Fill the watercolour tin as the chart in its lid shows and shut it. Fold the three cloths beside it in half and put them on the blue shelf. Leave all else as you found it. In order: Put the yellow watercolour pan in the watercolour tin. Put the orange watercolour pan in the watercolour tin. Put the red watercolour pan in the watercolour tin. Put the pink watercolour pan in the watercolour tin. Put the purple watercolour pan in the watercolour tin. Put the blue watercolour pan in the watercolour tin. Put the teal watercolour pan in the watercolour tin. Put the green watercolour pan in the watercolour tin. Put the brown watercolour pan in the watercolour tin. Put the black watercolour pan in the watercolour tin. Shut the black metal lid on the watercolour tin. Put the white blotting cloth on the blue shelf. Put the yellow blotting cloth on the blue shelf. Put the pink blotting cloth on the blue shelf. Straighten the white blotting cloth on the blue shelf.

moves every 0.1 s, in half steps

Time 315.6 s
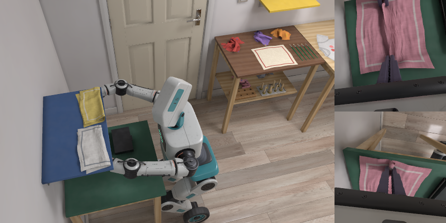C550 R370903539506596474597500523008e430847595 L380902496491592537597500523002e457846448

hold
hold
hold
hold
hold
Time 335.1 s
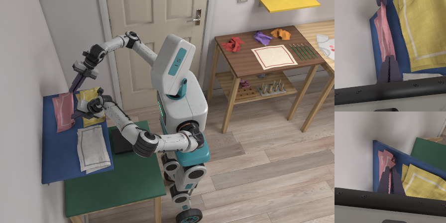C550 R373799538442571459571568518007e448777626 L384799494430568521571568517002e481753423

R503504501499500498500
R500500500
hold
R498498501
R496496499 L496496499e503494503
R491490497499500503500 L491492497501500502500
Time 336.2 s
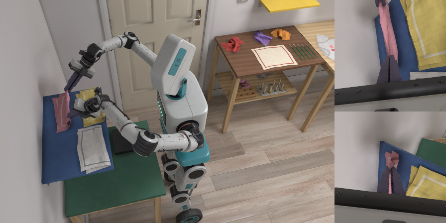C550 R367794536439568459568571516007e446775623 L380795493427565521568571517002e480753424

R477480495498500507500 L484482495497500505500
R477480495500500506500 L484482495498500507500
R477480493499500504500 L482482495
R476482491497500505500 L481484493499500504500
R476484491498500507500 L481484493500500506500
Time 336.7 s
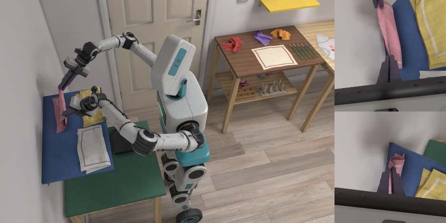C550 R361789534436564457565575515007e445774620 L375790491424562520565575515002e479753425

R476484491500500506500 L483484493500500506500
R476482491499500504500 L483482493497498505500e501492508
R476482491497500505500 L481482493497498505500
R477484493498500507500 L481484493499500504500
R476488491500500506500 L481488493499500504500
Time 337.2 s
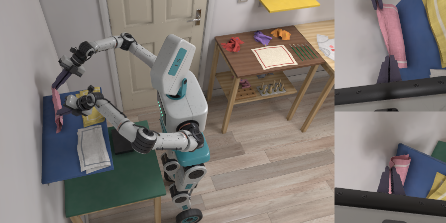C550 R354784532433560457560578515007e442773616 L370785489421558519561578515002e479753426

R475492489499500504500 L482490491500500506500
R476494491499500504500 L482492491
R478496490499500504500 L482496491499500504500
R480498492499502503500 L486496494
R486498496499502503500 L488498495499500503500
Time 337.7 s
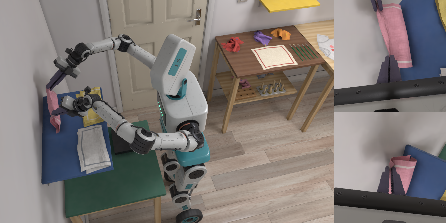C550 R348783529431557456558580514007e440773612 L365784487419555519558580514002e477754427

R493498498 L495498497
hold
hold
hold
hold
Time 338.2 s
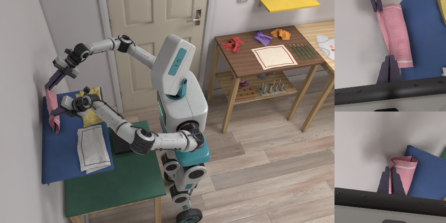C550 R347783529430557457557581514007e439773611 L364783487419555519558581514002e477755427

hold
hold
hold
hold
hold
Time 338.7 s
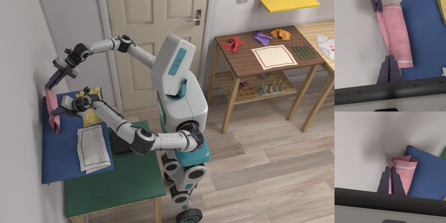C550 R347783529430557457557581514007e439773611 L364783487419555519558581514002e477755427

hold
hold
hold
hold
hold
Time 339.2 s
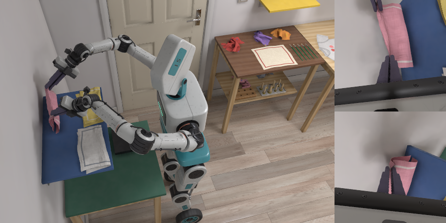C550 R347783529430557457557581514007e440773611 L364783487419555519558581514002e477755427

hold
hold
hold
hold
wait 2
R502504499499500498500 L500504500
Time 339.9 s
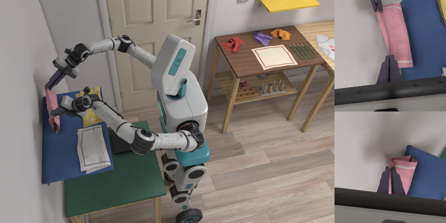C550 R347783529430557457557581514007e440773611 L364783487419555519558581514002e477755427

R503510501501500497500 L503510501501500497500
R504516501501500496500 L504516501501500496500
R507520502501498496500 L507518502500500494500
R512520505503500495500 L513516502501500496500
R518516505503500495500 L521514506501500496500e509492495
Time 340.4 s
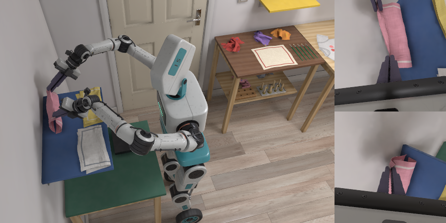C550 R349787530432560457560579515007e440774612 L366787487421558519560578514002e477755426

R523512505501500496500 L523512505501500496500
R523512507501500496500 L523512505501500496500
R523514507503500495500 L523514505503500495500
R523514505502500493500 L522514503502500493500
R523516505502500493500 L520514504502500493500
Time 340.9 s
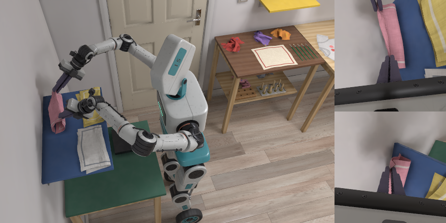C550 R355791531435563458564576516007e441774616 L372791489423561520564575516002e479754424

R523516505502500493500 L521514506502500493500
R521516506502500493500 L521516506502500493500
R523516505502500493500 L520516504500500494500
R521518506502500493500 L520518504500500494500
R519520507502500493500 L518520505502500493500
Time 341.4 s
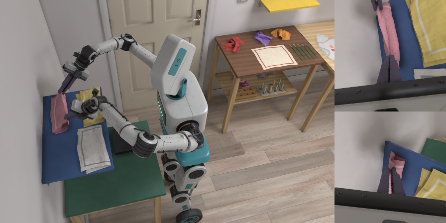C550 R361795533439568459568571517007e443775618 L378795490427565521568571516002e480754423

R518522505501500491500 L518520505502500493500e504498499
R518520505501500491500e507498508 L516520503501500491500e504496499
R516516503 L513516502502500493500
R509510503501500497500 L509512503501500496500
R504508501
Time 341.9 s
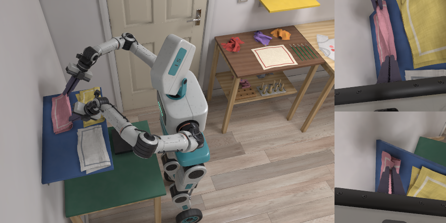C550 R366800534443572460572567518007e444776620 L382800491431569522572567518002e480754422

L503502501
R500500500
hold
hold
hold
R503502501 L502502499
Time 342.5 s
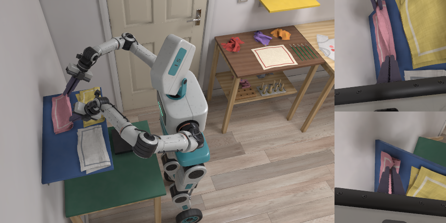C550 R366800534443572460572567518007e444776620 L382800491431569522572567517002e480754422

R507504502 L504504501
R509506503 L507506502
R511508503 L509506501
R509508503 L507506502
R507504502 L504504501
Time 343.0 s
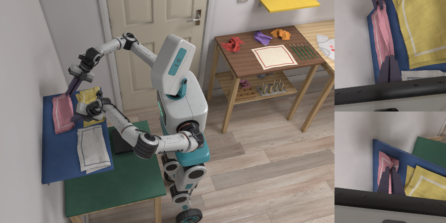C550 R368802534443572460572567518007e445776622 L384802492431569522572567517002e481754421

R504502501
L502500499
R500500500
hold
R500500500500500500510 L500500500500500500510
R500500500500500500504 L500500500500500500509
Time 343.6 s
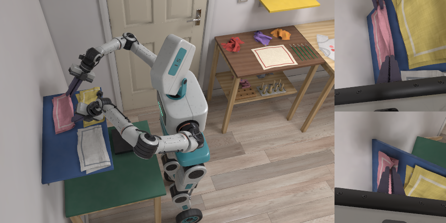C550 R369802534443572460572567518007e445777622 L384802492431569522572567517002e481754421

R502498499500500500515 L502498499500500500520
R503498501
R503496501 L503498501
L503498501
R502498499 L503496501
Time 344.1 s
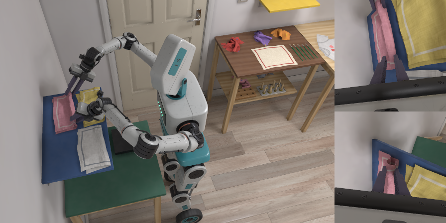C550 R369802535443572460572567518022e445776622 L385801492431569522572567517022e481754421

R506496500 L505496503
R509492503 L509494503
R514488504 L513490502
R518484505499500498504 L518486503500500500503
R521480506 L520482504501500497500
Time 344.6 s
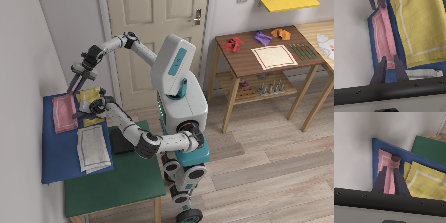C550 R373798536444572460573566517022e446776623 L388798492431569522572567517022e483753420

R523476505501500496514 L520476504503500495514
R525468507503500491500 L518468505503500491500
R525460507504500486518 L521460506502500487514
R527456506503500484500 L523458505503500484500e504484518
R527458506503500484506 L521458506503500484505
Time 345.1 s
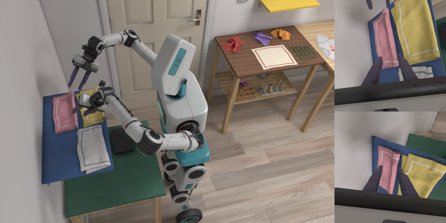C550 R380788537452579461579558519052e447771621 L394788494439576524579558519052e485750422

R523466505504500486500 L518464505502500487500
R516476503503500491500 L511476503501500491500
R509488501 L505486503503500495500
hold
hold
hold
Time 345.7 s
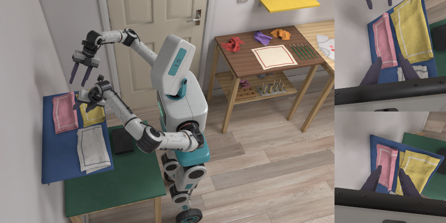C550 R383784538457582463583553520052e446767618 L396784495444579525583553520052e484748424

R512498505499500498504 L513500489497500499505
R524496509501500497514e512492511 L531496478497498497515
R539490511501500497500 L550490465496496495500
R550488511501500496524 L563488455496496493524
R555488514502500493500 L566488451494498494500e547490464
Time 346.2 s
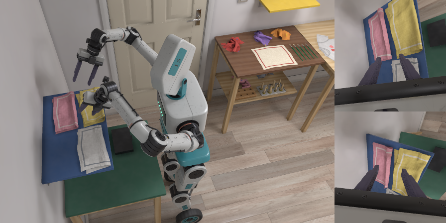C550 R391782540458583463584551520076e449766621 L406782487446581522584550521067e491747418

R554490516502500493509 L566490451493498492519e547490468
R555490516502500493500 L566490451493496492500e545496471
R554490516502500493510 L567490453495496491509e543500471
R553488515 L567488453495496491500e541500472
R555488514500500494509 L566488451493496492510e541502472
